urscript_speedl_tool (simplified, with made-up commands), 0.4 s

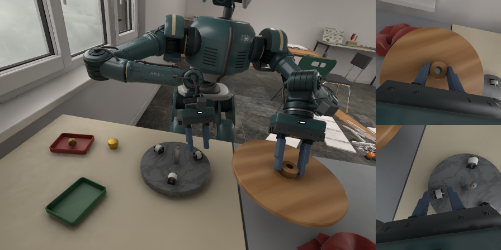R 82 383 484, 19 85 -48, -93 0 -38, 44. L 279 301 334, -11 79 -60, -98 0 19, 41. Base. Camera 460, 7 54 84, 99 -12 0

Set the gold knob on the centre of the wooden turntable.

right: speedl(in_tool([-0.017, 0.132, -0.129, -0.21, -0.35, 0.46]), a=5)
right: rq_move(135)
left: speedl(in_tool([-0.039, 0.218, -0.030, -0.23, 0.00, 0.30]), a=5)
left: rq_move(252)
set_base([0.000, 0.000, 0.000])
